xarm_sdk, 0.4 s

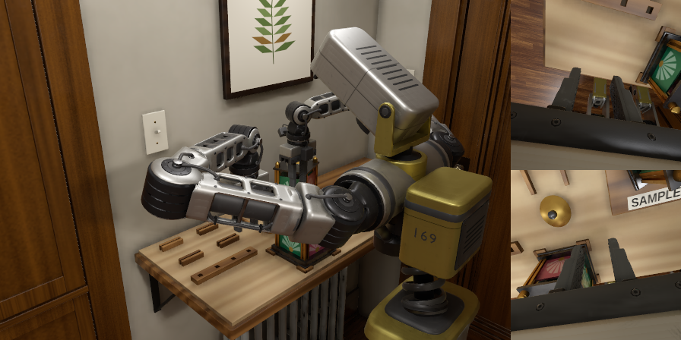R 423 -131 162, 0 0 -100, -5 -100 0, 33. L 318 188 186, 1 -1 -100, -6 -100 0, 40. Base. Camera -369 841 702, 66 -66 -37, -71 -70 -2
right.set_servo_cartesian([423.1, -131.2, 162.4, 179.8, 0.1, -3.1])
right.set_gripper_position(254)
left.set_servo_cartesian([318.4, 187.7, 186.4, 179.7, -0.4, -3.2])
left.set_gripper_position(308)
base.move(0.0, 0.0, 0.0)

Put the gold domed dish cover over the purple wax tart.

right.set_servo_cartesian([460.4, -61.6, 92.6, 180.0, -0.2, -3.1])
left.set_servo_cartesian([320.4, 230.4, 186.0, 180.2, -0.2, -3.1])
base.move(-0.2, 0.0, 0.0)
